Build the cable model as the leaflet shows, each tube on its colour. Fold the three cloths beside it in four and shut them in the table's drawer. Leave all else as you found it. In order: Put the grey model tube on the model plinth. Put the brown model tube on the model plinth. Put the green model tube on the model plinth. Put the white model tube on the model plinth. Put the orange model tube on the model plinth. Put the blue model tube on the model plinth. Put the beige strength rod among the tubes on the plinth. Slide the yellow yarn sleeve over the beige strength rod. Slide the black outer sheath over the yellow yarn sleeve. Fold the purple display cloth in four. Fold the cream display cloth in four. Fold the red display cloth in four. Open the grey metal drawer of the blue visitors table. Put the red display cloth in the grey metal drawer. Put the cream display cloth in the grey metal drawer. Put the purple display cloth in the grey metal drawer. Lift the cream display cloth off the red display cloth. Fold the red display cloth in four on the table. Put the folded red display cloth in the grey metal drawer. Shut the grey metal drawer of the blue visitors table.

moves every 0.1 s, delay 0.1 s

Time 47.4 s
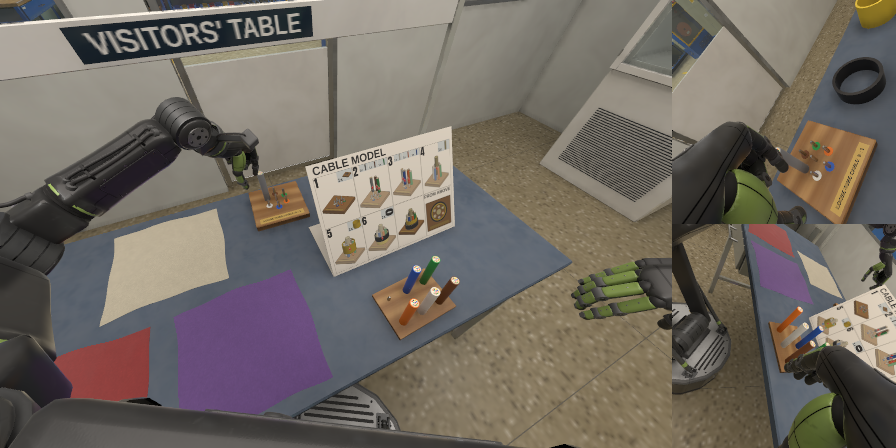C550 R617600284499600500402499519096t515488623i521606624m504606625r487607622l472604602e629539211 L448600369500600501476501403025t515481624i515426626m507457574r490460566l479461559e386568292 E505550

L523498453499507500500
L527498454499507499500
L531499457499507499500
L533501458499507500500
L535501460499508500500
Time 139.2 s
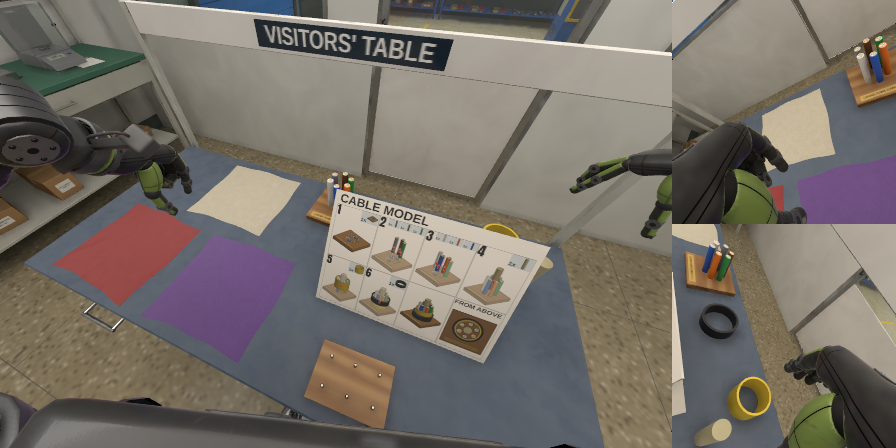C550 R621578323500600500462500593096t515488623i521606624m504606625r487607622l472604602e633554231 L429578333500600500491500400025t515481624i515426626m507457574r490459566l479461560e369553263 E505550

hold
hold
hold
hold
hold
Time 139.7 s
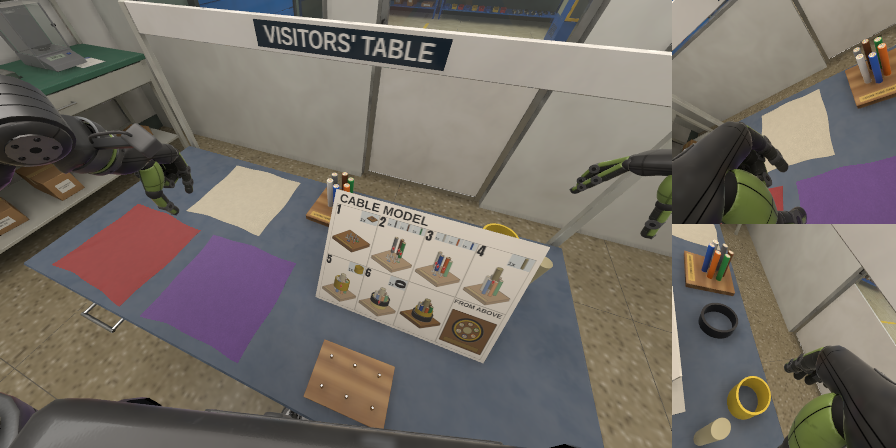C550 R621578323500600500462500593096t515488623i521606624m504606625r487607622l472604602e633554231 L429578333500600500491500400025t515481624i515426626m507457574r490459566l479461560e368553263 E505550

Ri499500500m500495500r500499500
Ri497500500m500471496r500482501l500495503
Ri495500500m501446477r501452490l503467506
Ri495500500m502447460r502437461l507440489
Rm502468455r502455449l507442460
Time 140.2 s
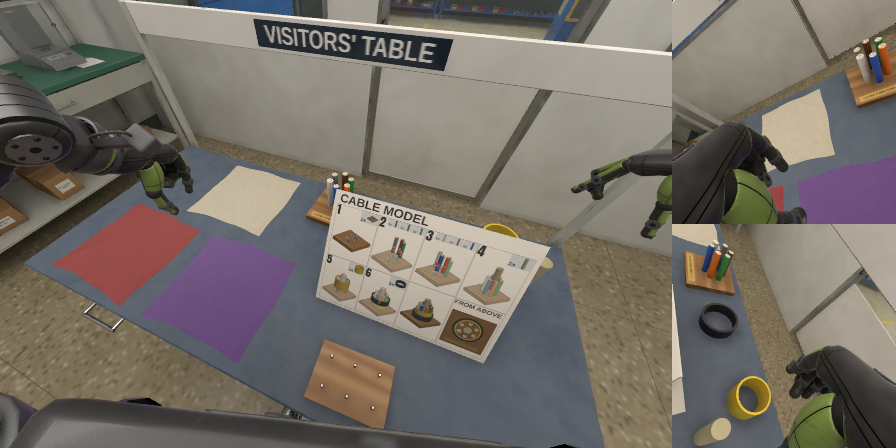C550 R621578323500600500462500593077t515488623i517605624m505555604r488559611l476570608e633554231 L429578333500600500491500400025t515481624i515426626m507457574r490459566l479461560e368553263 E505550

Rm501489470r501481459l502469454
Rl501494468
Rr501500496l501501491
Rr501500498l501500498
Rr500500498l500500498
Rr500500498l500500498
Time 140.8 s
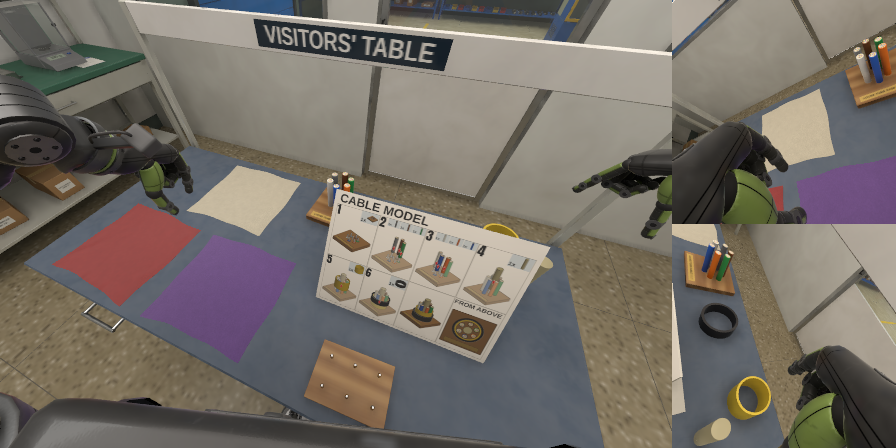C550 R621578323500600500462500593072t515488623i515605624m506544575r490540569l479539561e633554231 L429578333500600500491500400025t515481624i515426626m507457574r490459566l479461560e368553263 E505550

Rr500500498l500500498 E496500
Rr500500498 E476500
E445500
E417500
E406500
E417500
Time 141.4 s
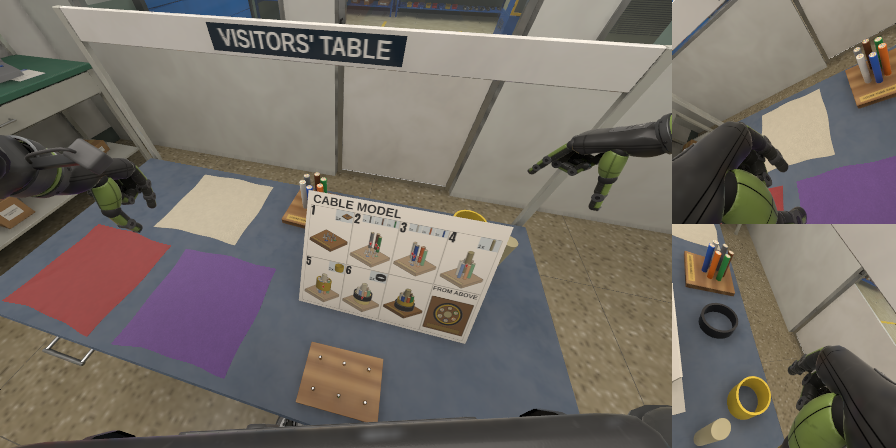C550 R597578349500600500442500581072t515488623i515605624m506544575r490540567l479539560e629554262 L407578314500600500514500401025t515481624i515426626m507457574r490459566l479461560e364553232 E492550

E447500
hold
hold
R500499499
hold
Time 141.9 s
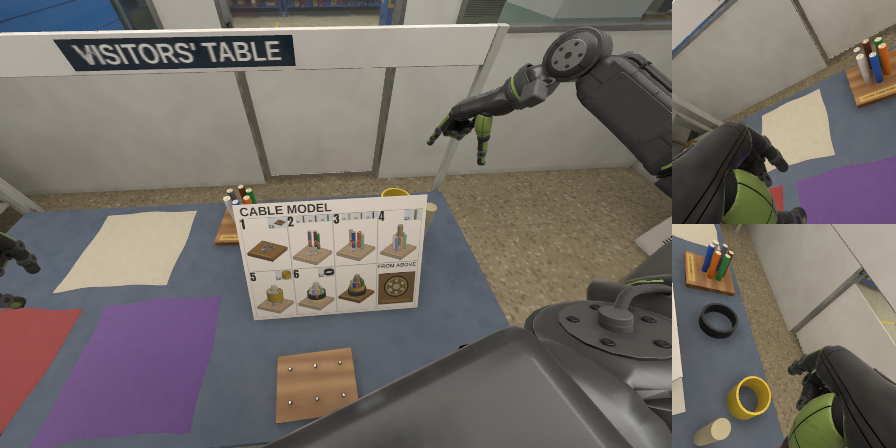C550 R566578369500600500424500565072t515488623i515605624m506544575r490540567l479539560e618554292 L390578290500600500537500407025t515481624i515426626m507457574r490459566l479461560e368553200 E478550

hold
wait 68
R500503498t500501500i500499500
R500508498t500504501i500497501
R500514498500499500500i500497501
R499519497t500506501i500494501
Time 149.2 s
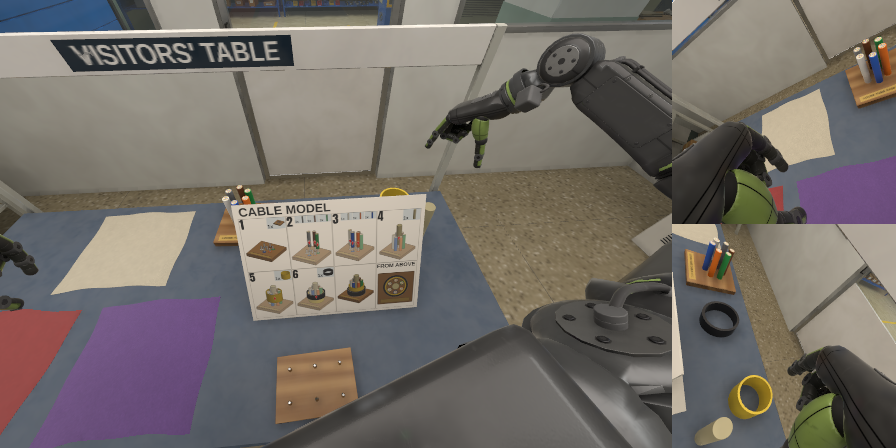C550 R566582369500600500424500565068t515491624i515603624m506544575r490540567l479539560e619553291 L390578290500600500537500407025t515481624i515426626m507457574r490459566l479461560e368553200 E478550

R499525497500499500500t500507502i500491502m500500499r500500499
R499529497500498500500t500506500i500493500m501500500
R499530497t500505500i500496500
R499530497500498500500t500507499i500497499
R499530497t500503500i500496500
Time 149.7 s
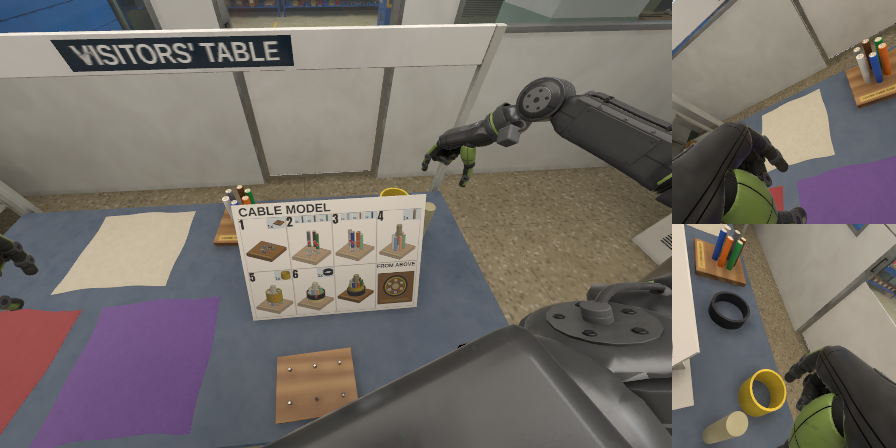C550 R565596368500600500422500563055t515499625i515594625m507544574r490540566l479539559e620552289 L390578290500600500537500407025t515481624i515426626m507457574r490459566l479461560e368553200 E478550

R499531497501499500500t500504500i500494500m499500500
R499528497501498500500t500505500i500494500
R499523498t500504500i500494500
R499519498500499500500t500504500
R500516498t500504500i500497500
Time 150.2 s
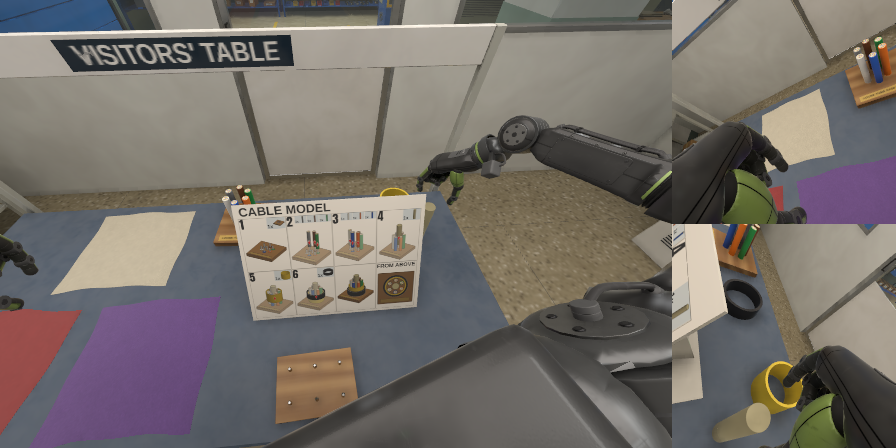C550 R565612367500600500420500561044t515506625i515585625m506544574r490540566l479539559e619554289 L390578290500600500537500407025t515481624i515426626m507457574r490459566l479461560e368553200 E478550

R500511498
R499508498i500496500
R499503498500499500500t500509500i500489500m500500498r500501498l500501498
R500500499t500502500i500497500m501500500r500501500l501500500
Rt499500500i500503500r500500501l500500501
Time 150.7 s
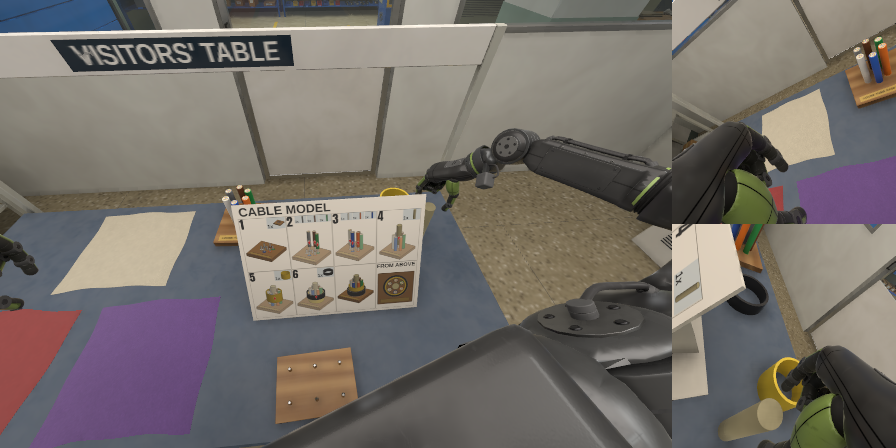C550 R565616367500600500420500560032t515514625i515577625m506544573r490540565l479539558e619555289 L390578290500600500537500407025t515481624i515426626m507457574r490459566l479461560e368553200 E478550

Rt500497500m500500501
Rt500498500
hold
hold
R500498498
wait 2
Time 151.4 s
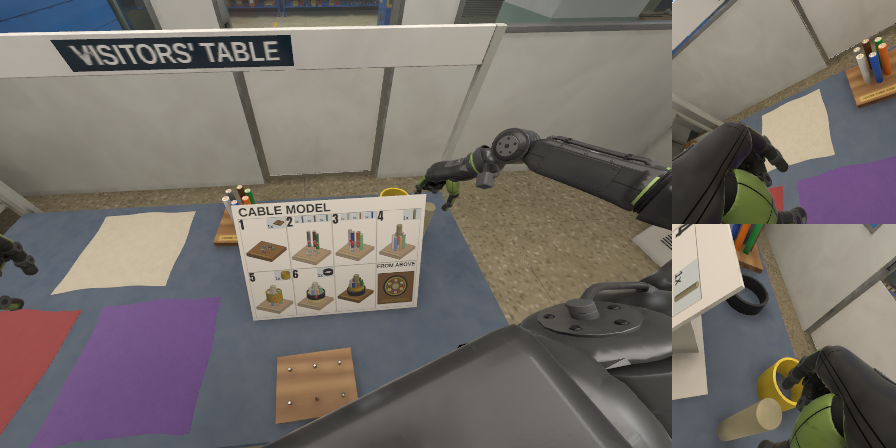C550 R565616367500600500420500560038t515511625i515583625m506544574r490540566l478539560e619555289 L390578290500600500537500407025t515481624i515426626m507457574r490459566l479461560e368553200 E478550

hold
R500501499
R500503499t500502500i500498500
R500506499t500501500i500499500
R500508499
R500510499t500505500i500495500m500500499r500500499l501500499
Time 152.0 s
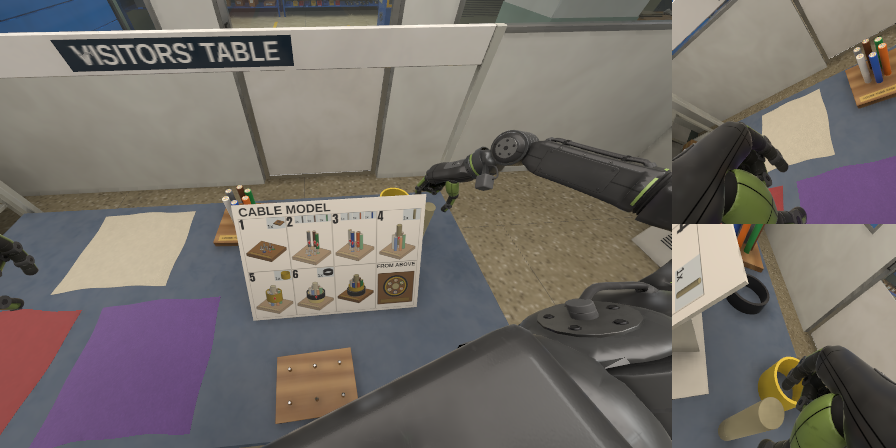C550 R565618367500600500420500560036t515512625i515582625m506544574r490540566l478539560e619556289 L390578290500600500537500407025t515481624i515426626m507457574r490459566l479461560e368553200 E478550

R500510499t500502500i500498500m501500500l501500500
R500509499t500507500i500493500m500500499l501500499
R500506500t499500500i500501500m500500501l500500501
R500505499t500499500i500501500l500500501
R500503499t500498500l500500501
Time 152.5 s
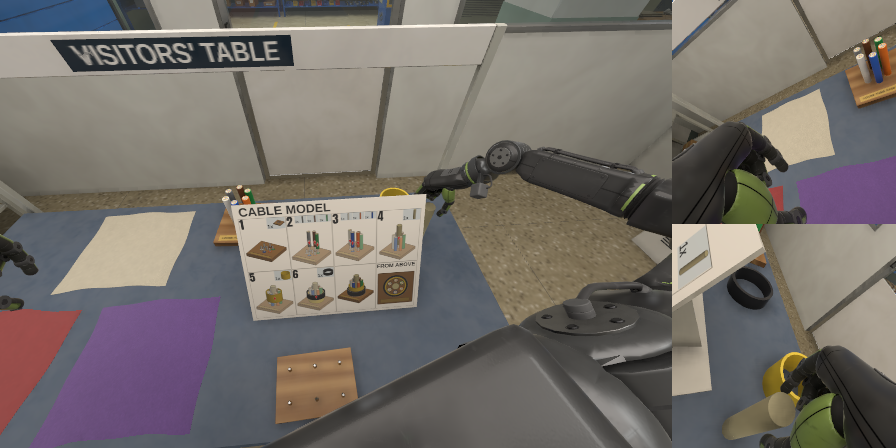C550 R565623368500600500420500560030t515516625i515577625m506544574r490540566l479539560e619558290 L390578290500600500537500407025t515481624i515426626m507457574r490459566l479461560e368553200 E478550

hold
Rl500500499
Rt500505500i500495500
hold
Rt500505500i500495500r500500501
Rt500505500i500495500
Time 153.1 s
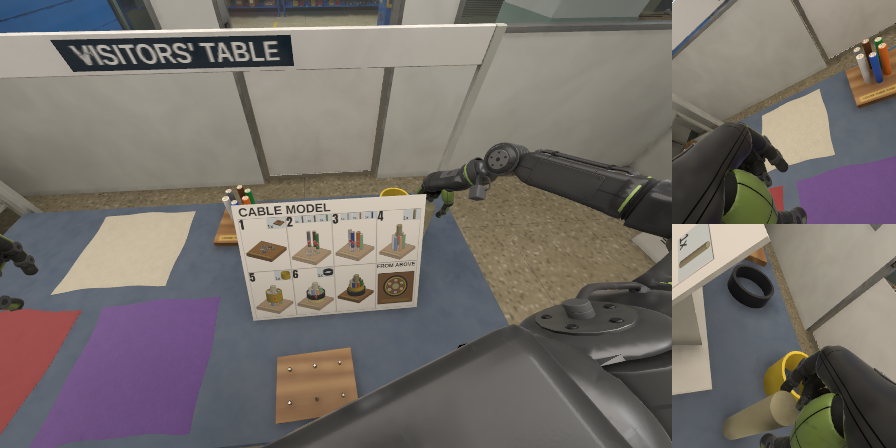C550 R565624367500600500420500560026t515518625i515575625m506544575r490540565l479539559e619558290 L390578290500600500537500407025t515481624i515426626m507457574r490459566l479461560e368553200 E478550

Rt500505500i500495500
Rt500505500i500495500
Rt500505500i500495500
Rt500505500i500495500
Rt500504499i500496499
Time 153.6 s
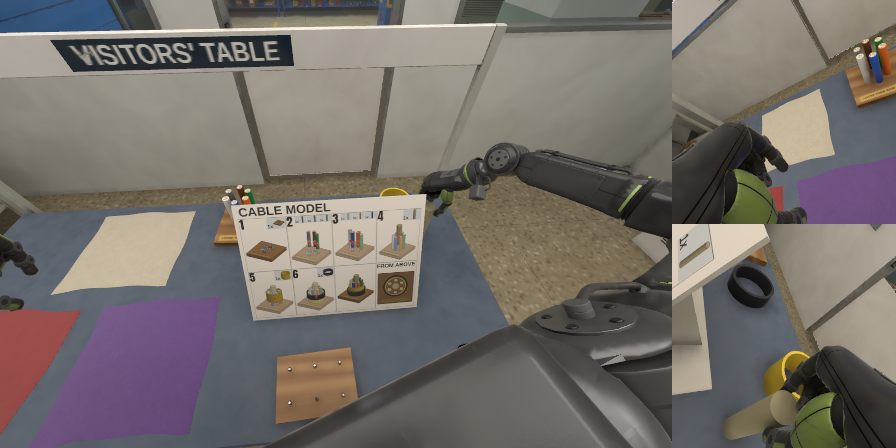C550 R565624367500600500420500560017t515524625i515569626m506544575r490540566l479539559e619558290 L390578290500600500537500407025t515481624i515426626m507457574r490459566l479461560e368553200 E478550

Rt501513497i501488497m500500497r500500498l500500498
Rt502521494i503480494r500500497l501500497
Rt502523493i503478493m500500497
Rt502524492i503477492m500500497r500500497l501501497
Rm500500497r500500497
Rt502523493m500500497l500500498
Rm500500497r500500497l500500498
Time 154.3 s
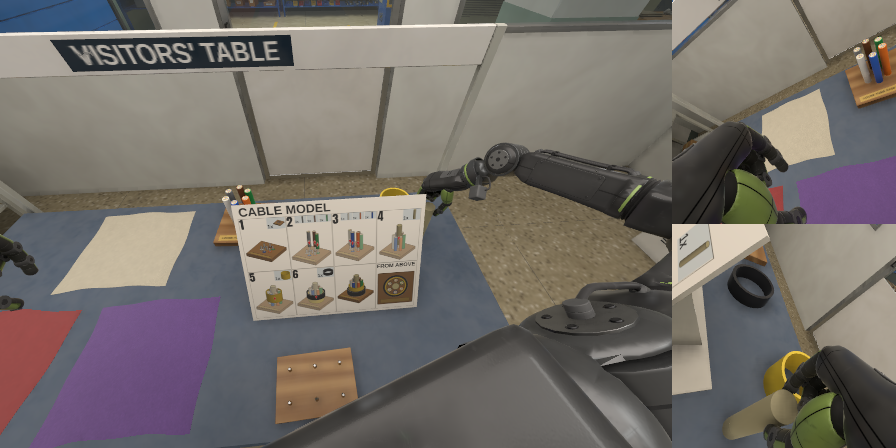C550 R565624367500600500420500560015t515526624i515568625m506544569r490540562l479540555e619558290 L390578290500600500537500407025t515481624i515426626m507457574r490459566l479461560e368553200 E478550

hold
Rm500500497r500501497l500501498
hold
Rm500500497r500501498l500501498
R500496499
R500492499
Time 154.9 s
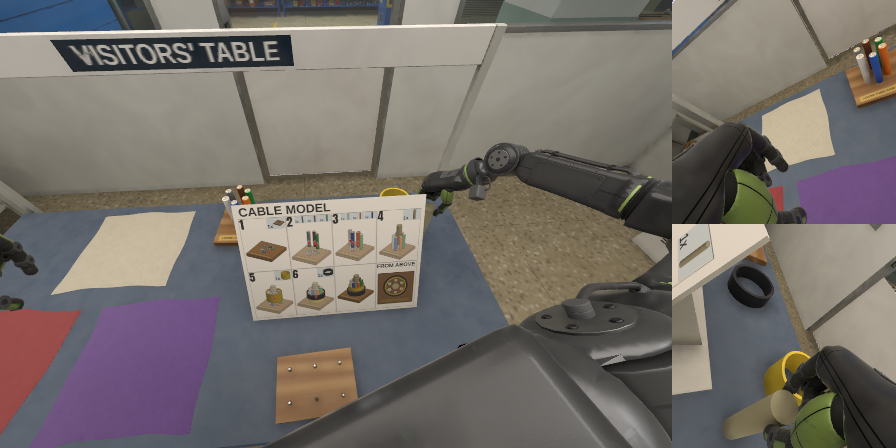C550 R565624367500600500420500560015t515526624i515568625m506544564r490541557l478541552e619558290 L390578290500600500537500407025t515481624i515426626m507457574r490459566l479461560e368553200 E478550

R500486499t501523493m500501498r499501499l500501499
R499482498
R499478499
R500474499r500502499
R500470499
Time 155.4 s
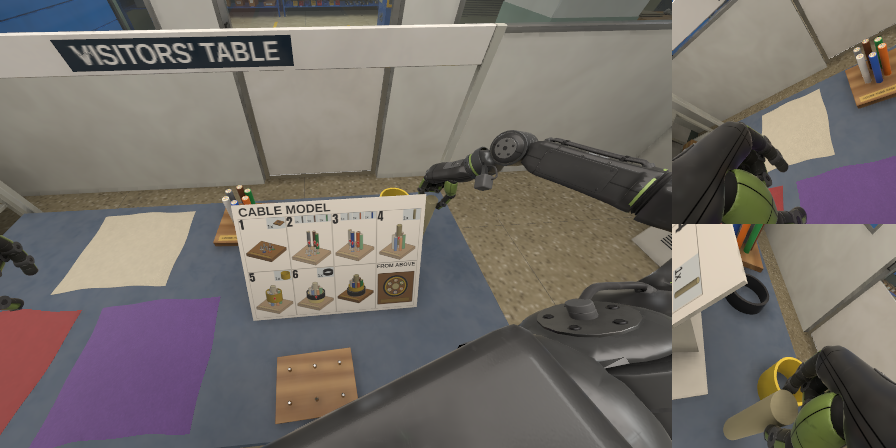C550 R564616367500600500420500560016t515526624i515568625m506545562r490542556l478542551e619556289 L390578290500600500537500407025t515481624i515426626m507457574r490459566l479461560e368553200 E478550

R499467499
R498463500
R495460502500501500500
R491463505500506500500
R486469508500510500500
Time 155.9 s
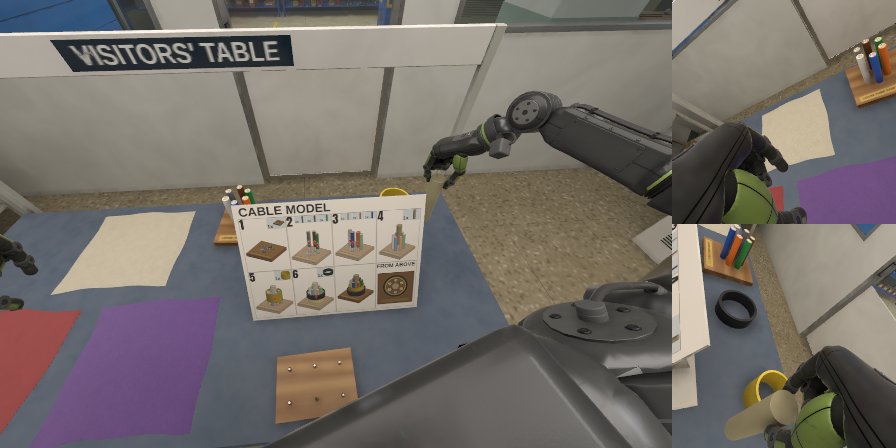C550 R562596369500600500422500563016t515526624i515568625m506545562r490543556l478542551e619554290 L390578290500600500537500407025t515481624i515426626m507457574r490459566l479461560e368553200 E478550

R482475510500513500500
R478478512500515500500
R475482512500516499500
R473485511501516499500
R471488510501516500500
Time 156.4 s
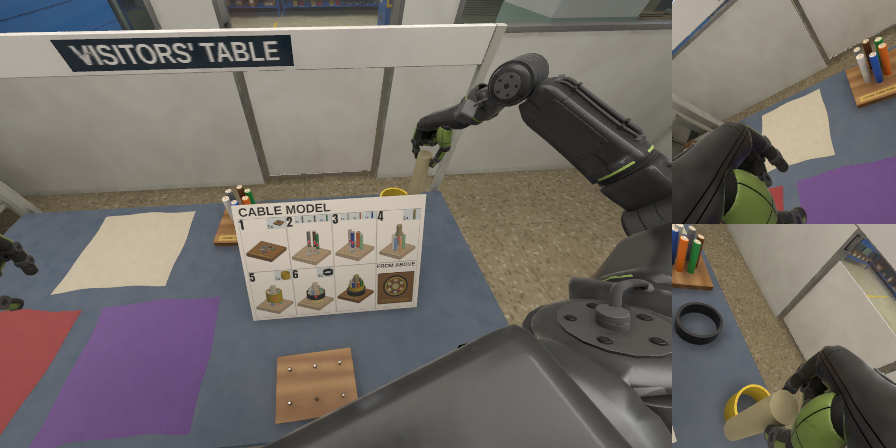C550 R552586375501600500440501580016t515526624i515568625m506545562r490543556l478542551e613561299 L390578290500600500537500407025t515481624i515426626m507457574r490459566l479461560e368553200 E478550

R470490508501516500500e477508525
R468493507500516500500e475507525
R467495506500516500500
R465497505500516500500
R465497505501516500500
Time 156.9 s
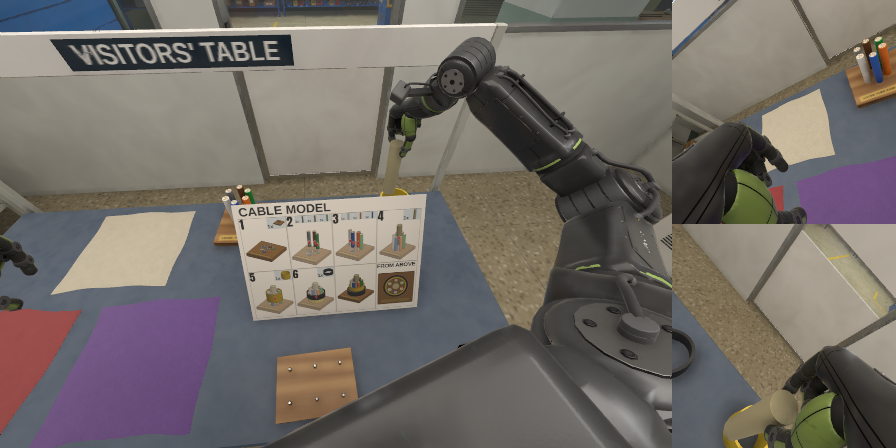C550 R534583380500600500469500595016t515526624i515568625m506545562r490543556l478542551e597567315 L390578290500600500537500407025t515481624i515426626m507457574r490459566l479461560e368553200 E478550

R465497505501516500500
R466498505500516500500
R469498505500514500500
R473497504500512499500
R478498503500511499500 L501499499
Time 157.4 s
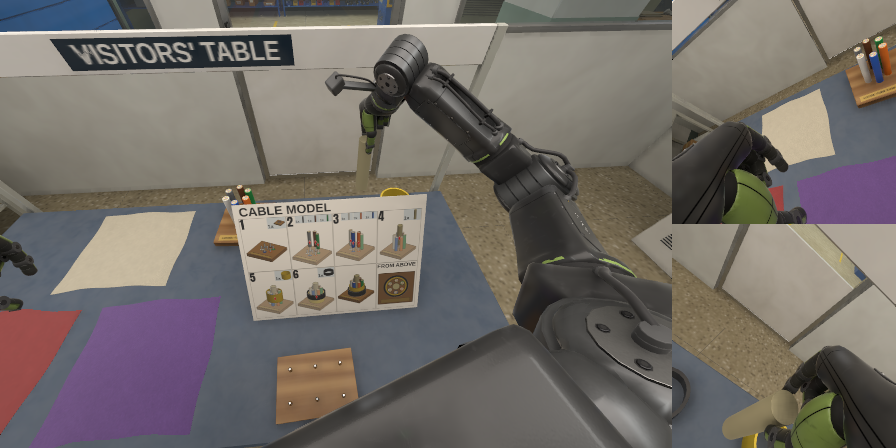C550 R517582383500600499496501600016t515526624i515568625m506545562r490543556l478542551e578568326 L390578290500600500537500407025t515481624i515426626m507457574r490459566l479461560e368553200 E478550

R482498502501509500500
R488498501501506500500
R492498500500504500500
R496499500500502500500
hold
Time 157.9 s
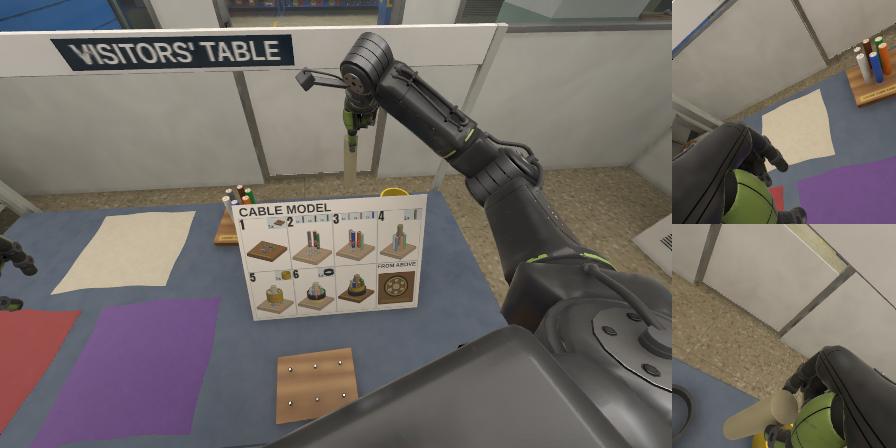C550 R510582385501600500507500600016t515526624i515568625m506545562r490543556l478542551e570568329 L390578290500600500537500407025t515481624i515426626m507457574r490459566l479461560e368553200 E478550

hold
R502498499
hold
hold
hold
R502499499
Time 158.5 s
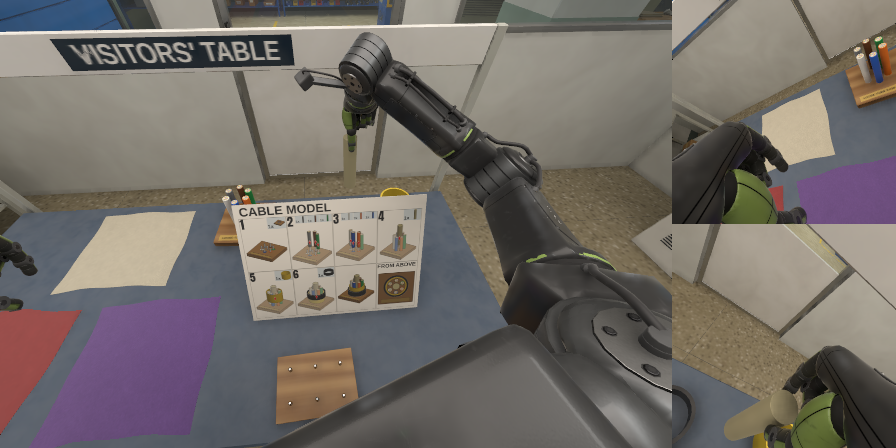C550 R510582385501600500507500600016t515526624i515568625m506545562r490543556l478542551e570568329 L390578290500600500537500407025t515481624i515426626m507457574r490459566l479461560e368553200 E478550

hold
hold
hold
B501502500
B502508499
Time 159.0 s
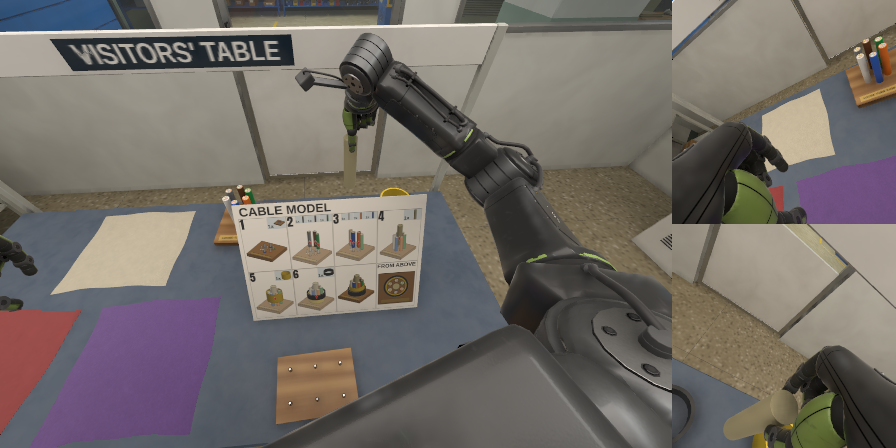C550 R510582385501600500506500600016t515526624i515568625m506545562r490543556l478542551e570568329 L390578290500600500537500407025t515481624i515426626m507457574r490459566l479461560e368553200 E478550

B504517498
B506526498
B508535497
B510542496
B512548496
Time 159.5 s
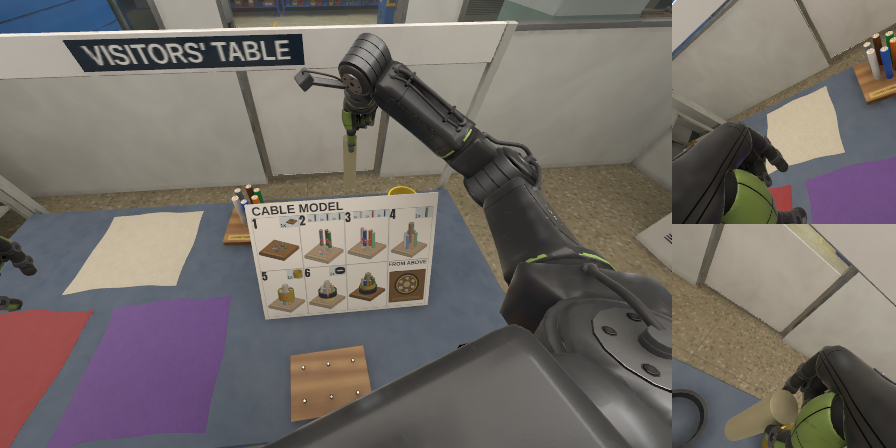C550 R509582385500600500506500600016t515526624i515568625m506545562r490543556l478542551e566568328 L389578290500600500537500407025t515481624i515426626m507457574r490459566l479461560e364553199 E478550

B513553496
B514558495
B515561494
B515561495
B515560495
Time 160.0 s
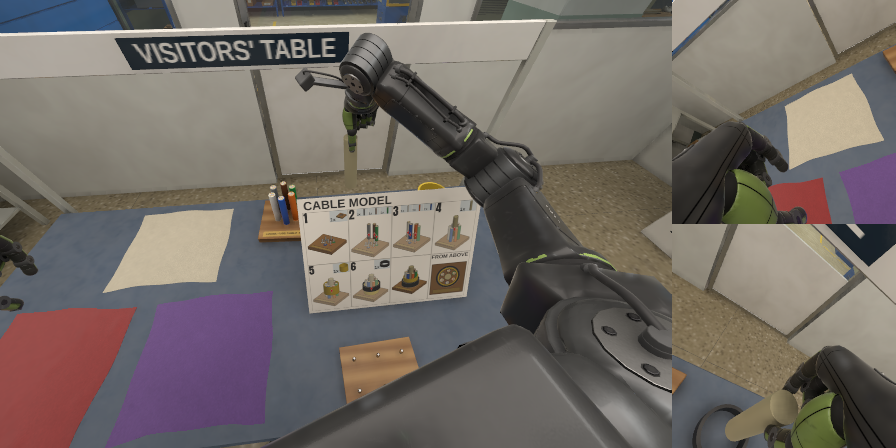C550 R510582385501600500506500600016t514526624i515568625m506545562r490543556l478542551e567568328 L390578290500600500537500407025t515481624i515426626m507457574r490459566l479461560e364553200 E478550

B514559495
B514557495
B512552495
B511546496
R504499500 B510540496
